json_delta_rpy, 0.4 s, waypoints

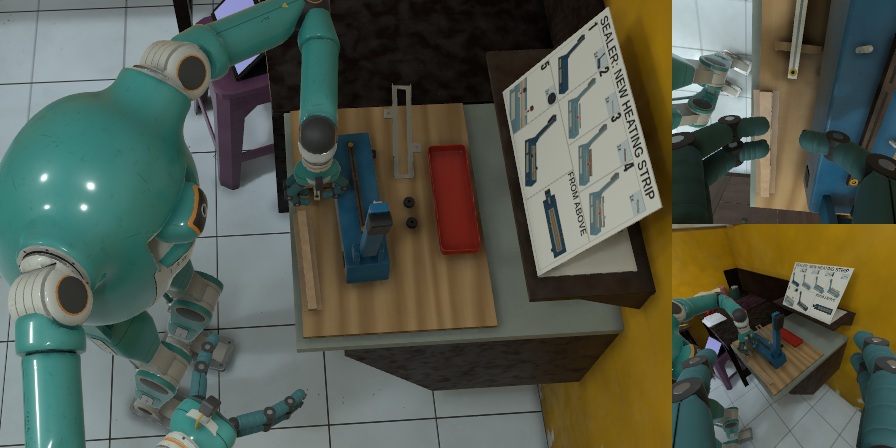R 412 -277 547, 24 93 -29, 97 -26 -4, 126, tips 0 -75 146, 12 74 147, -12 74 147. L 315 239 104, 0 -3 -100, 89 46 -2, 25, tips 0 22 130, 12 -20 130, -12 -20 131. Base. Camera 634 -633 1816, -14 43 -89, 94 34 2

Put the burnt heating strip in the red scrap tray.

{"right": {"position": {"x": -0.2, "y": 0.3, "z": 0.3}}, "left": {"position": {"x": 52.5, "y": 96.5, "z": 3.7}, "rotation": {"roll": 1.0, "pitch": 1.3, "yaw": -0.3}, "grip": 0.19, "thumb": {"thumb_x": 0.0, "thumb_y": -0.1, "thumb_z": 0.0}, "index": {"index_x": 0.0, "index_y": 0.2, "index_z": -0.1}, "middle": {"middle_x": 0.0, "middle_y": -0.1, "middle_z": -0.1}}, "base": {"forward": -0.2, "left": 0.1, "turn_left": 0.0}}
